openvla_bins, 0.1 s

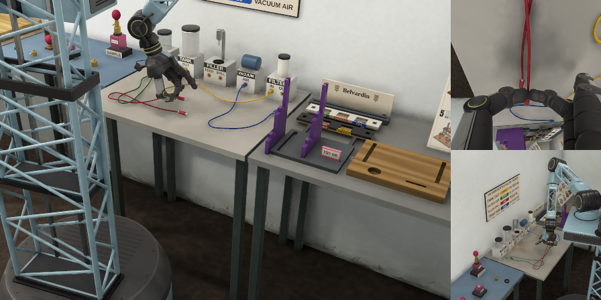R -177 -183 1787, 34 82 47, 40 -57 72, 0, tips 0 -8 158, 30 101 175, 0 14 160, -30 92 178. Camera 830, 3 -86 -52

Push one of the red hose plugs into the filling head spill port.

128 128 128 128 128 128 0 128 128 128 128 128 128 128 128 128 128 128 128
